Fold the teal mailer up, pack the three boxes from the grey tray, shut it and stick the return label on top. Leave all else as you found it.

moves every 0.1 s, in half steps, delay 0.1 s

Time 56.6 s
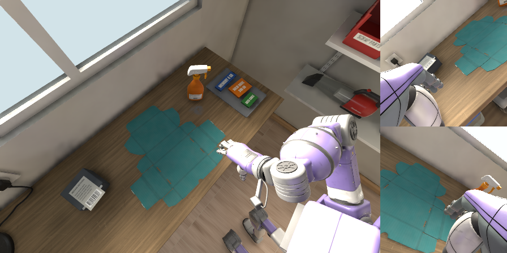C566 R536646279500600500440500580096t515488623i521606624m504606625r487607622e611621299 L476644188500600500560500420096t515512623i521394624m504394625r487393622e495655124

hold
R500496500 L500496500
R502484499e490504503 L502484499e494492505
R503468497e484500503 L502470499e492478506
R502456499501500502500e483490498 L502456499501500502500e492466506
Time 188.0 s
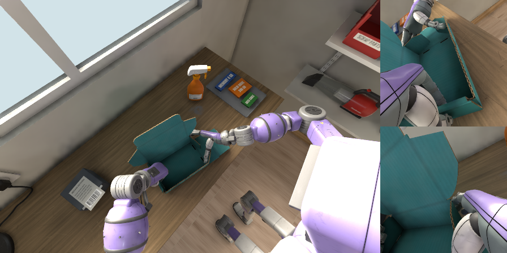C566 R506684301433547442441515579096t515471613i521622613m504622614r488623611e625658327 L470686269488599488433483427001t514467623i517450622m506453566r490457556e468644188

hold
R493492511489498493500
R488484520481496487500 L500500500500498500500
R486480527478496482500 L500500500498496501500
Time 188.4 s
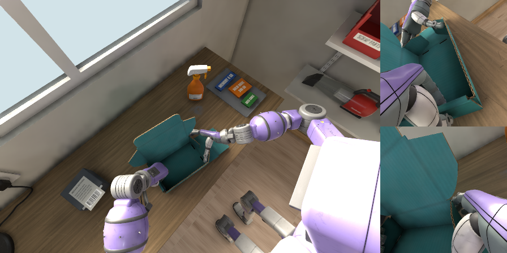C566 R504682303436545438441524577096t515471613i521622613m504622614r488623611e623654330 L470686269488599488434483427001t515467623i517449622m506453564r490457556e468644188

R489482525480496482500 L500502500498494501500
R493486516488498489500 L500504500497492503500m500501499
L500506500497490503500
L498506501500490503500
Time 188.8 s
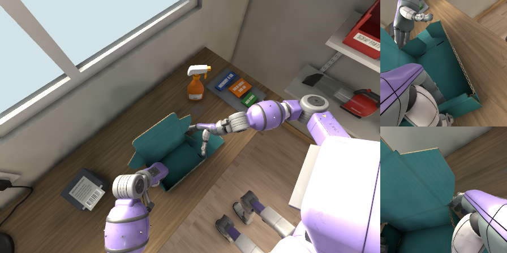C566 R503680306441544432442536573096t515471613i521623613m504622614r488623611e620647332 L470686269487598485437480424001t515467623i517449622m506454564r490457556e468644188

R500500500500500500500 L500508500498492501500
L500510500
L500512500
L500512500
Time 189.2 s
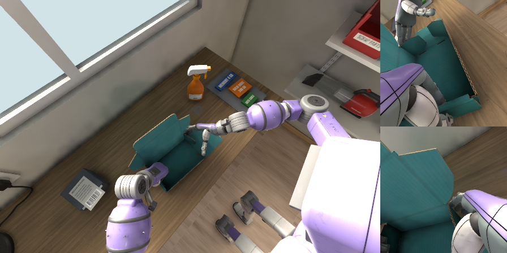C566 R503679306441544432442536573096t515471613i521623613m504622614r488623611e620647332 L470687269487598484441479422000t515467623i517449622m506454563r490457556e468644188

L500514500
hold
Lt506471487i503515493m500501500
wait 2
R500508497505490506500t500493494i500507494m500508494r500507494
R502514493513482513500r500508494
R506516495517482514500t500494495r500506495e510500500
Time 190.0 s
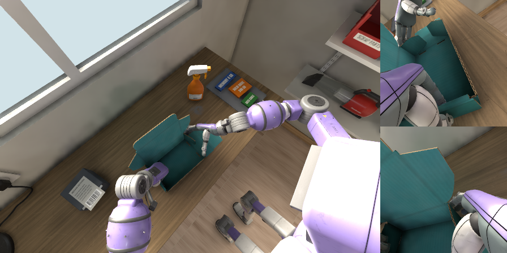C566 R504680306443544431438532572096t515467610i521626610m504627611r487627608e621647332 L470687269486598484441479422000t515467623i517449622m506454562r490457556e468644188

R509516495517486517500e514502499
R507520496518492519500
R505522496518496519500
R499520496517500517500
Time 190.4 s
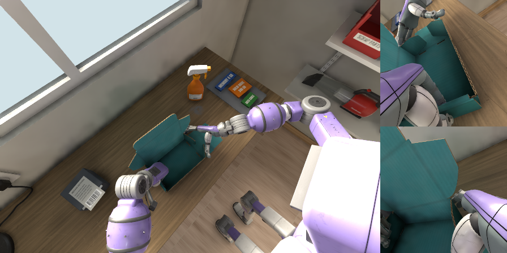C566 R505684305444546432429516569096t515464607i521629607m504630608r487631604e623649332 L470687269486598484441479422000t515467623i517449622m506454562r490457556e468644188

R495516494513504515500
R492512491509508511500
R494508492504512505500
R496504495501508502500 Li503514494
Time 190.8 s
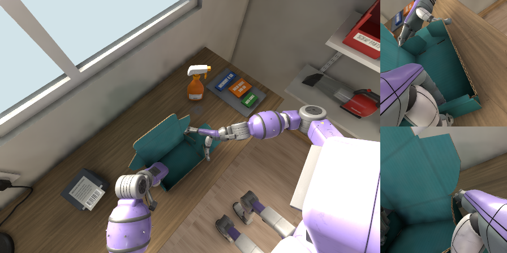C566 R504687303436547439431500572096t515464606i521631606m504630608r487631604e626662325 L470687269486598484441479422000t515467623i517450622m506454562r490457556e468644188

Ri501499501
hold
Ri501498501
Ri500498501 Lt505474489i502511495
Ri500498501 L500510500t505480493i501505498
Ri500498501 L500506500t504484495i500501500
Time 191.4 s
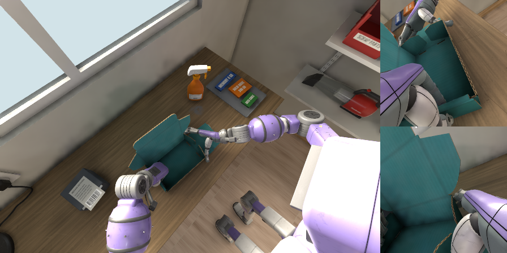C566 R504687303435547440432500573096t515463606i521631606m504630608r487631604e626663325 L470687269486598484441479422000t515467623i517449622m506454562r490457556e468644188

Rt501500500 L500504500t504487496i500499501
Lt504489497i500498501
L500506500500500500500t503491497
Ri500498502 Lt502492498i499499500
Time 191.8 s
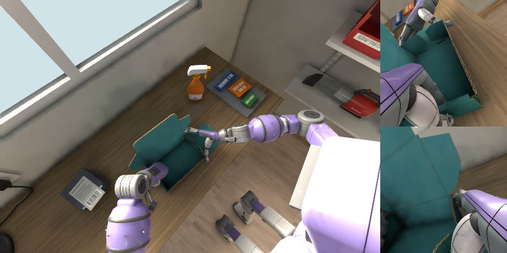C566 R504687303435547440432500573096t515463606i521630606m504630608r487631604e626663325 L470687269487598484441479422002t516467623i517447623m506454562r490457556e468644188

Lt502494498i499499500
R497500500t500505505i500499501m500494505r500495505 Lt501495499i499499500
Li500499500
R497498500t500504504m500494504r500494505 Lt501495499m500501501
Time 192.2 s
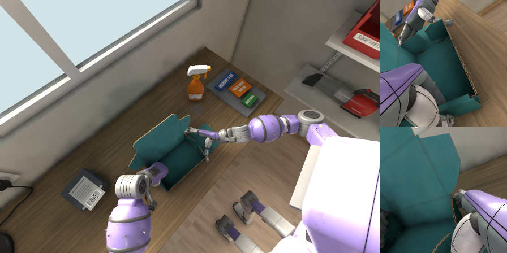C566 R504687303435547440432499573096t515464607i521630607m504629610r487630606e626663325 L470687269486598484441479422004t516468623i516445624m506454562r490457556e468644188

Rt501504502i500496503m500500499 Lt501494499i500501500m500501502
R497498500500502500500t501503501
Rt501505503i500495504m500499500r500498501 Lr500500501
Ri500496502r500498501
